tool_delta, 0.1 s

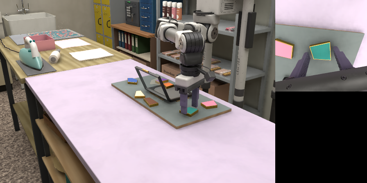R 164 433 934, 1 100 1, -66 1 -75, 58. Camera 468, -1 37 93, 100 3 0

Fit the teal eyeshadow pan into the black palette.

R500501505500500500500
